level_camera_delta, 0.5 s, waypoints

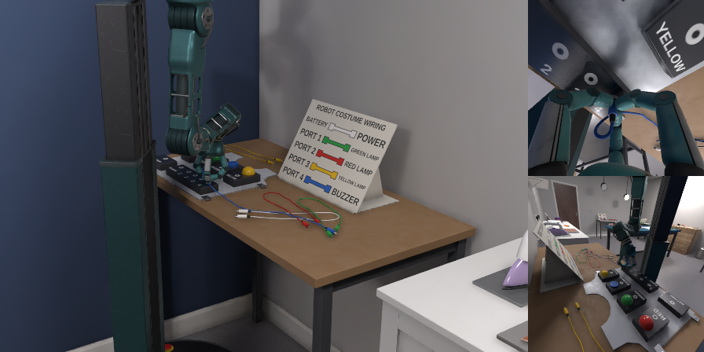R -176 789 2218, -4 100 -7, 81 -1 -59, 7, tips 0 -14 135, 7 4 133, -12 7 135. Base. Camera 825, 0 33 94, 100 0 0

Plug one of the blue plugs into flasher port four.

R501509499500500500493t500509495i493496496m511494493 B500500500
